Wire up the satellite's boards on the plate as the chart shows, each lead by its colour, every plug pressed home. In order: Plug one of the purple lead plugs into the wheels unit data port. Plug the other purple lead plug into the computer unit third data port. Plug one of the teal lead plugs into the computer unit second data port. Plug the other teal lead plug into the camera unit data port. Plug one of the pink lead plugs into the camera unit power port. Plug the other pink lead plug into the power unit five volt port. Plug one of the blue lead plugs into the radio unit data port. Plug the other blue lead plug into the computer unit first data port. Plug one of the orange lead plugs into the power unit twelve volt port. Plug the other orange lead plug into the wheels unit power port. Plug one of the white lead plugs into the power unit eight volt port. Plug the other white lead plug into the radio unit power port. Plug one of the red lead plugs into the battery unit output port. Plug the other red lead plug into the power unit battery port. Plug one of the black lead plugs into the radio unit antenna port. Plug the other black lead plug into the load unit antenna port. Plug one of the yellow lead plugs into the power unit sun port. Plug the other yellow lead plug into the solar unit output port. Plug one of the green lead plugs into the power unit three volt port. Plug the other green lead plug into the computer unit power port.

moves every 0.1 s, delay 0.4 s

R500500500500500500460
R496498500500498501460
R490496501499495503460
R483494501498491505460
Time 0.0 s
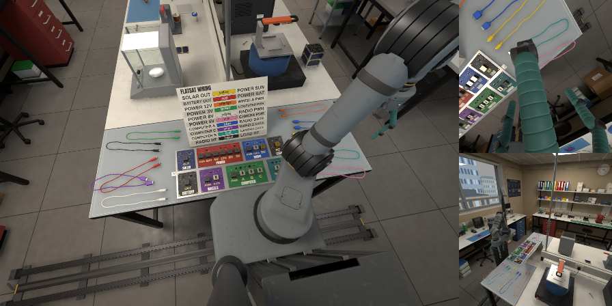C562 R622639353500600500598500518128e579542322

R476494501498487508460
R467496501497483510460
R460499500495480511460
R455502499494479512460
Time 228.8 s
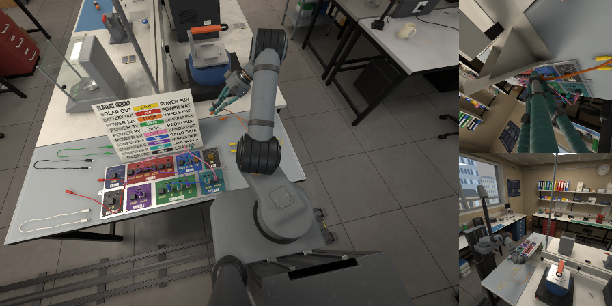C562 R483665393436572474566569528015e531577370

R453499463513488480500
R453499463514489482500
R453499463515489483500
R453500463515489483500
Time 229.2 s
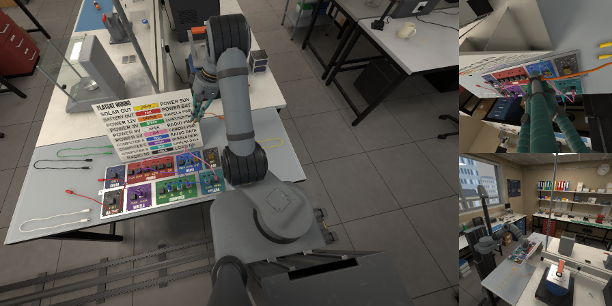C562 R463662377466592478577540550015e503560351

R453500463516489483500
R453500463516489484500
R452499462517490486500
R454500462517490487500
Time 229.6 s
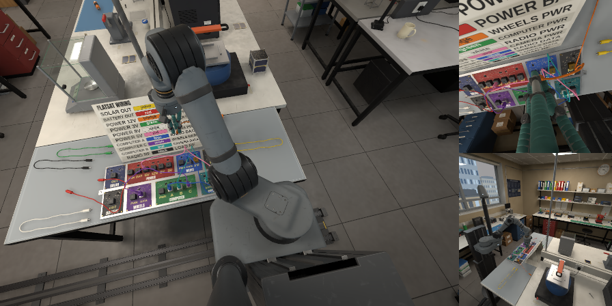C562 R445661363491599493575511566015e480555329

R457505465516491488500
R463515470514492490500
R476535481509494494500
R490552492504497498500
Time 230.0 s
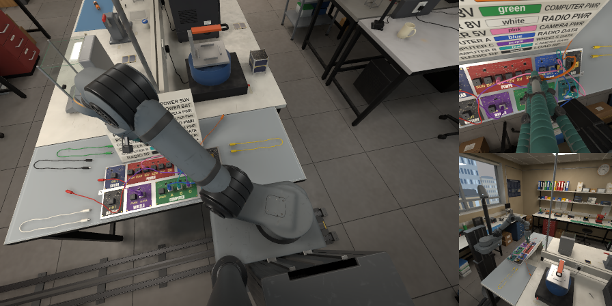C562 R423661344516597521560474576015e459560308

R498555498e485532497
R500547500
R500535499
R500525500
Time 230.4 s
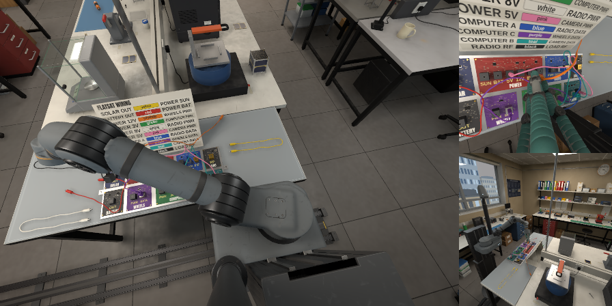C562 R410671334525588539548453574015e442575293

R500513501
R501505501
hold
hold
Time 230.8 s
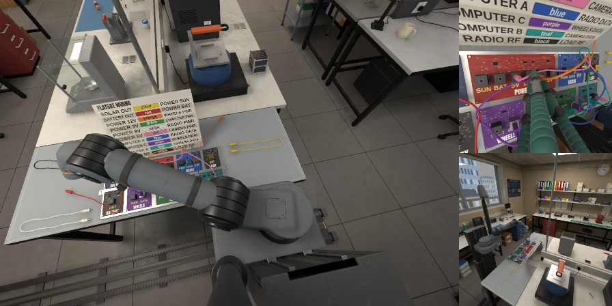C562 R409690333525588540548453574015e435588292

hold
hold
hold
R500500499500500499500
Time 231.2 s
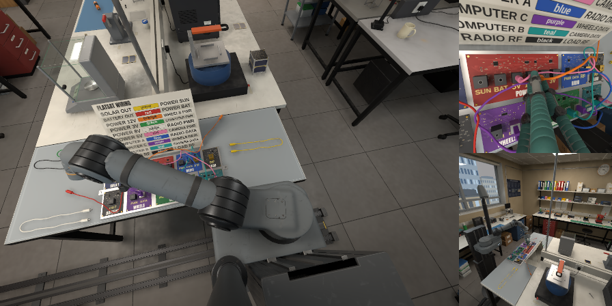C562 R409692333524589539548454575016e435590292

R500501498
R500501496500500499500
R501501495
R501502495
R500504497
R500505499
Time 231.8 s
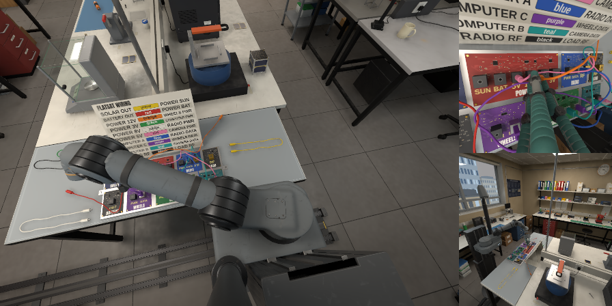C562 R409692332525588539548453575016e435590292

R499504500
R499503504
R499501507
R498500509
